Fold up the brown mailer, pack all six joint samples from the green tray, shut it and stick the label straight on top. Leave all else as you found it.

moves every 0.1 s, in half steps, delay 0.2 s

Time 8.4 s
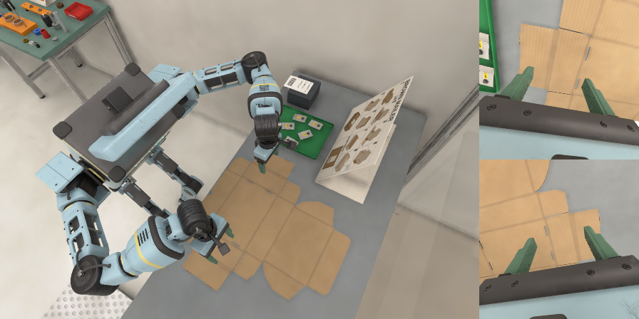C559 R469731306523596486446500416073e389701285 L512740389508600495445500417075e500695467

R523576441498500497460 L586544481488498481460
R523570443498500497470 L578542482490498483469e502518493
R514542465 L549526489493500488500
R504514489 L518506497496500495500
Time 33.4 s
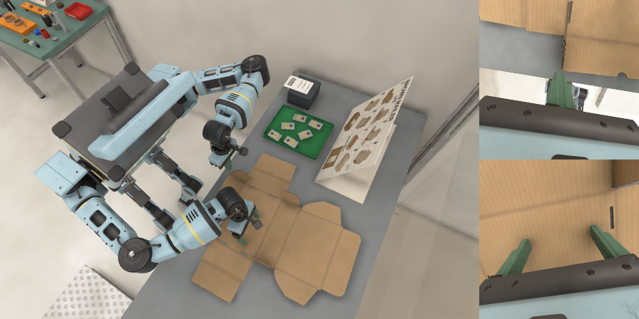C559 R489762333524596486456498410099e409717301 L472745388508600496445501417000e500693460

L547488475
L555490469e498492487
L559496466
L559506466
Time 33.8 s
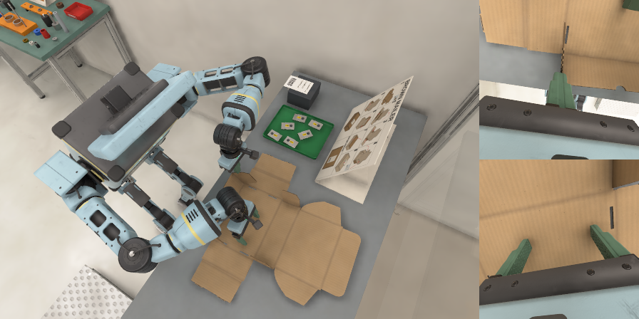C559 R489762333524596486456498410099e409717301 L480743384507600496445501417000e500694459

L556524468
L550534473
L531528482
hold
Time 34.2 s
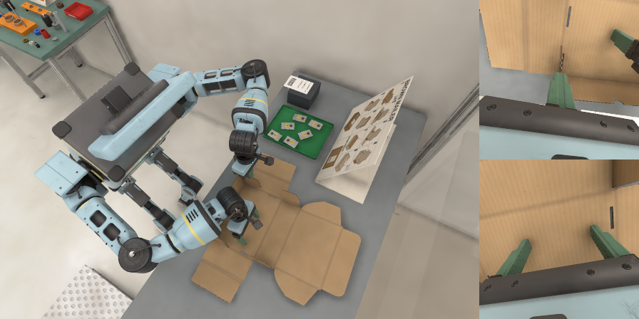C559 R489762333524596486456498410099e409717301 L492744377507600496445501417000e500695455

hold
hold
R500488490506504501500
R498456474504506499500
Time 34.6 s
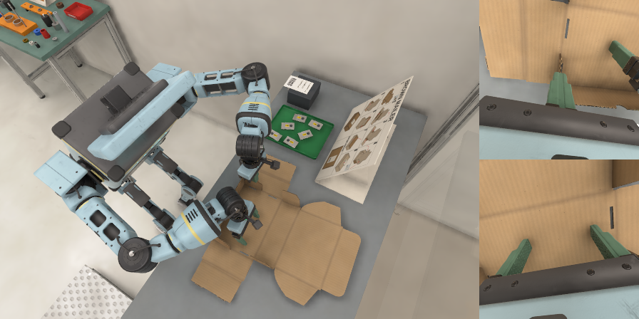C559 R489762333525596486456498410099e409717301 L496746375507600496445500417000e500696453

R487448442500504490500e463474460
R467468422495502484500e438486439
R458490419493502480500e424500434
R457504435491500482500
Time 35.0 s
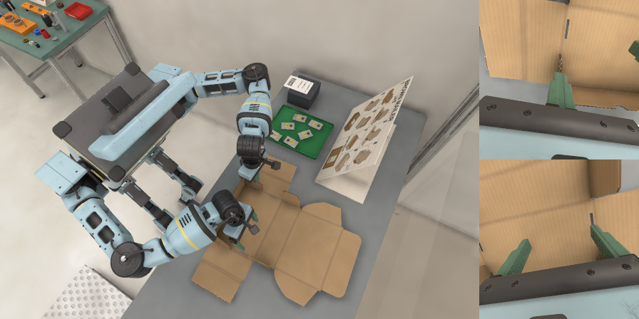C559 R487755324528595485454500411100e406714297 L496746375507600496445500417000e500696453

R462522469492500486500
R469538498494500489500
R483542508
R495536504499500498500
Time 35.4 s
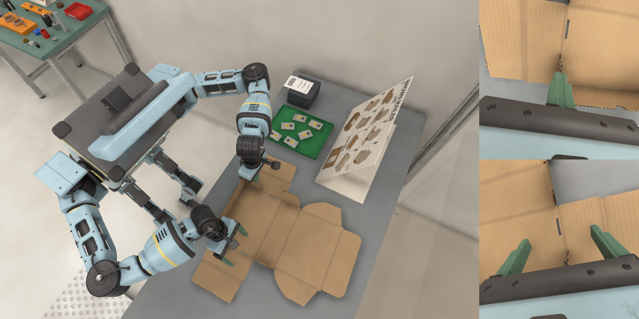C559 R478757314540590480454501411100e391715286 L496746375507600496445500417000e500696453

R501532502
R500530500 L501510502
R500532500 L503488500499490498500
R500532500 L512464499496480495500
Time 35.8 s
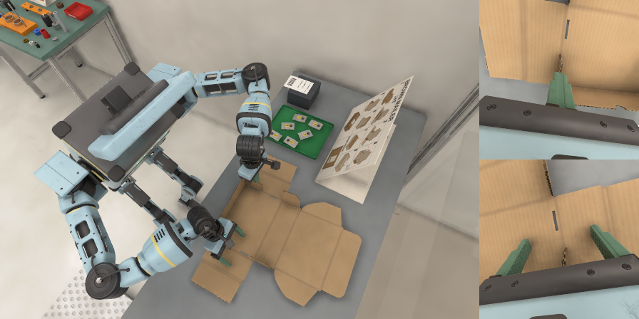C559 R476762315542588478454500411100e388719284 L496746375508600495445500417000e500696453

L543462491495484494500
L576480481494494492500e498490497
L594494475496498491500e498494487
L599496472496500491500e497498480
